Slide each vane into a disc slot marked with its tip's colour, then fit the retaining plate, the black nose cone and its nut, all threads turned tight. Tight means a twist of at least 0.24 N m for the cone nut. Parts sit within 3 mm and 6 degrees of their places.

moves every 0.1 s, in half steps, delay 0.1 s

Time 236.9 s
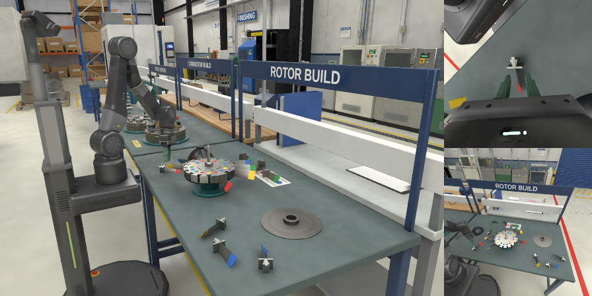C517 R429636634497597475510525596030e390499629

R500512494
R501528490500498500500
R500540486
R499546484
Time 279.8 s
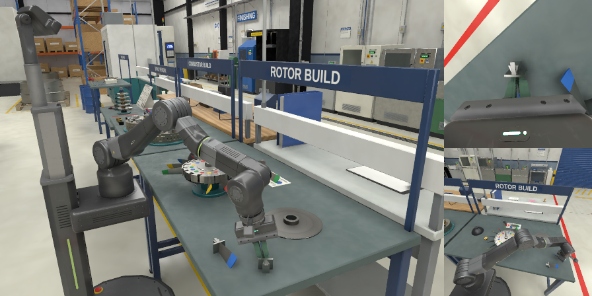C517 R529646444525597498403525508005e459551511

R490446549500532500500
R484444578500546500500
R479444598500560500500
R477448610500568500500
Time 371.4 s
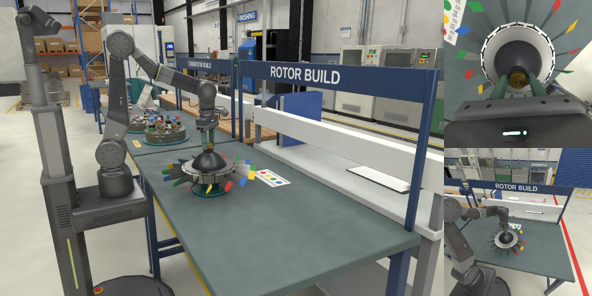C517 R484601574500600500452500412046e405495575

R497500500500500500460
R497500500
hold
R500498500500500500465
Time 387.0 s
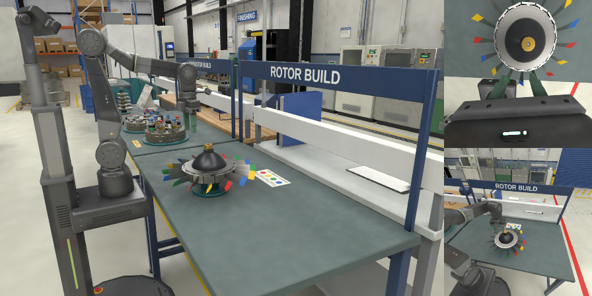C517 R467582573500600500553500415049e380493569

R523506503500442500500
R528508503500422500500
R534510503500408500500
R534512503500402500500
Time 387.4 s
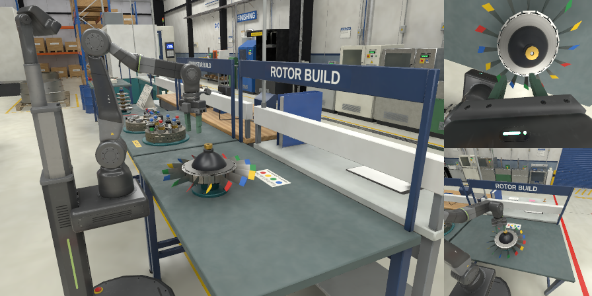C517 R471584573500600500582500443049e384493570

R535516504500398500500
R535518504500398500500
R535522504500402500500
R531528503500410500500
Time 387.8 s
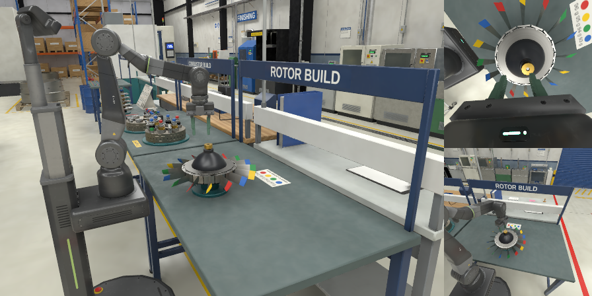C517 R479587574500600500599500514049e393494572

R521540501500432500500
R513548501500456500500
R504548501500478500500
R501542501
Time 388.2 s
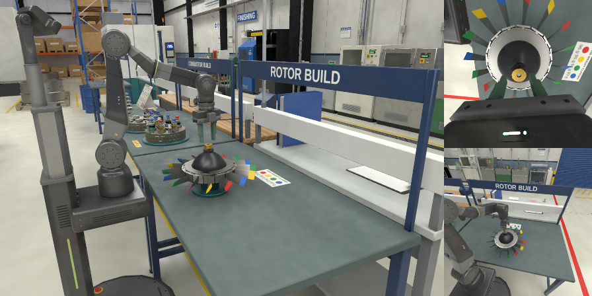C517 R484595574499600500579501561049e402495574

R499526501
hold
hold
R499498499
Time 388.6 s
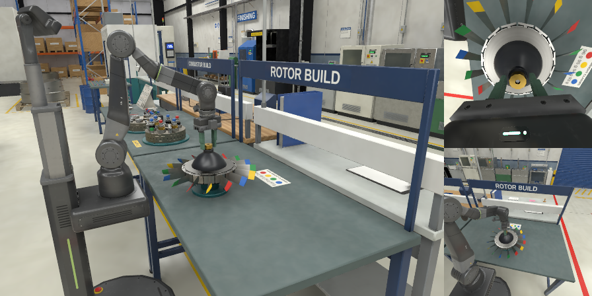C517 R484601574499600500577501563049e405496575

R499498499500500500460
R499498499500500500460
R499498501500500500460
R499500501
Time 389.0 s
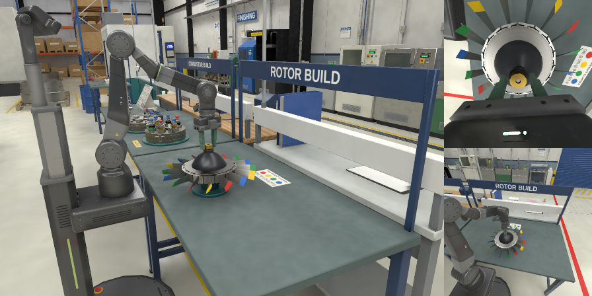C517 R484601574499600500577501563049e405495575

R500500500499500499460
R499500499500500500490
R499500499500508500490
R500500500500544500490
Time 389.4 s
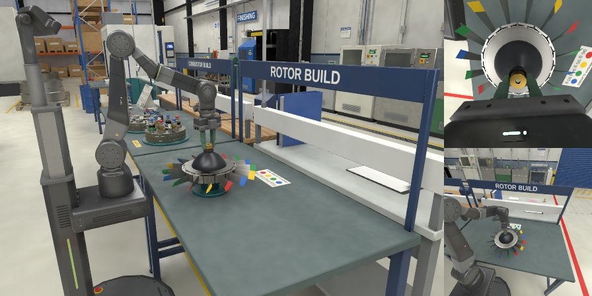C517 R484601574499600500578501563036e405495575

R497500500499582499500
R499500501499604499500
R499500499500610500500
R499500499500612500500
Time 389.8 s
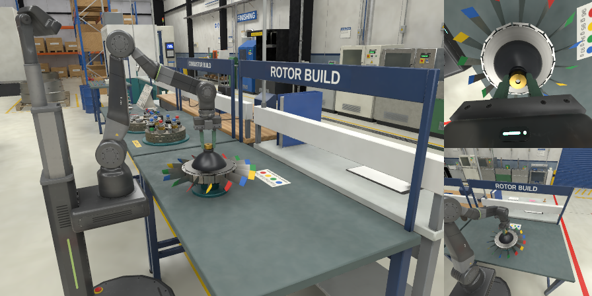C517 R484601574500600500600500508035e405495575

R499500501500612500500
R499498501500610500500
R500498500499602499500
R499498499500564500500
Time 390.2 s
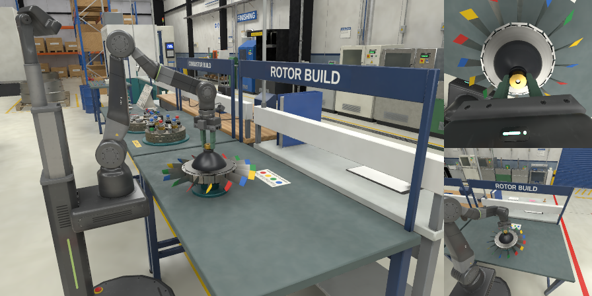C517 R484601574500600500574500433035e405495575

R500500500500524500500
hold
hold
R500500500500500500513
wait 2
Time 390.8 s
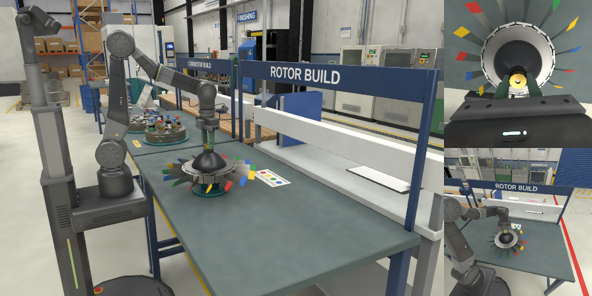C517 R484601574500600500561500421036e405495575

hold
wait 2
R497498500
hold
hold
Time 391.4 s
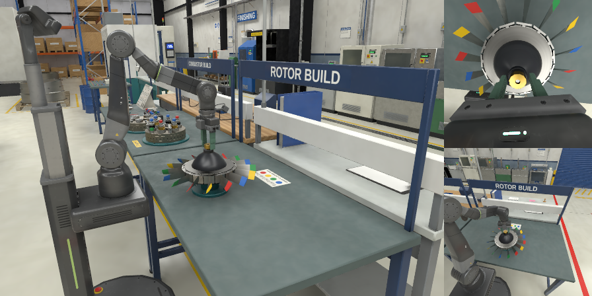C517 R485601574500600500561500421049e405496575

hold
R499482501
R496460501
R482438499
R465428496
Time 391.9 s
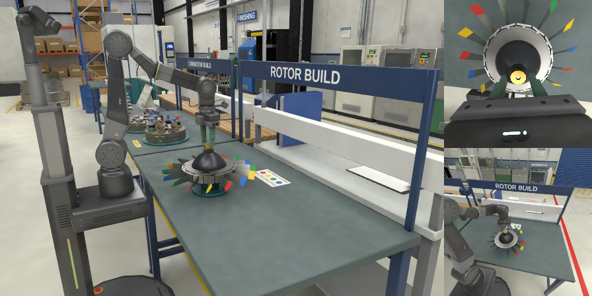C517 R484596574500600500561500421049e403495574

R441436494
R426454491
R434472493
R453486496
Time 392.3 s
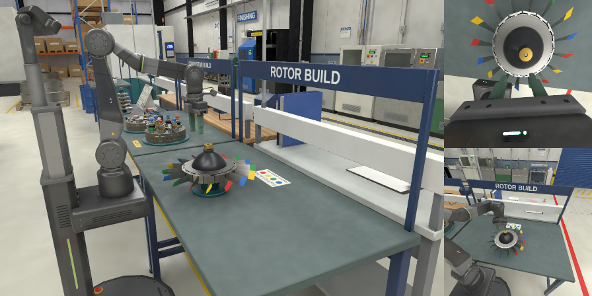C517 R471584573500600500561500421049e387493571

R477496500
R494498500
hold
hold
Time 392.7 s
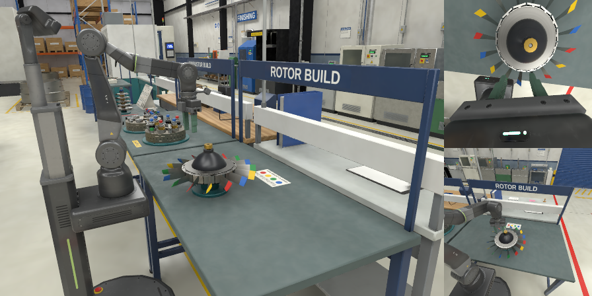C517 R467582573500600500561500421049e380493569

hold
hold
hold
hold
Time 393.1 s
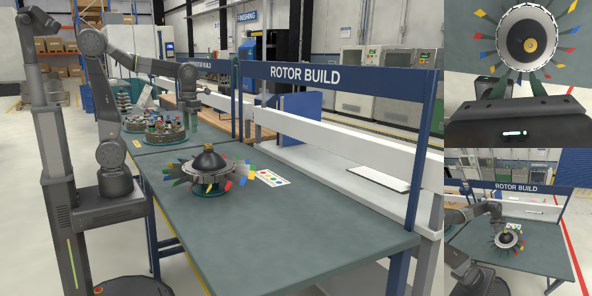C517 R467582573500600500561500421049e380493570

hold
hold
hold
hold
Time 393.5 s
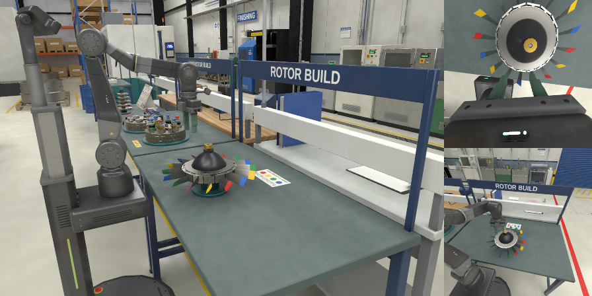C517 R467582573500600500561500421049e380493570

done
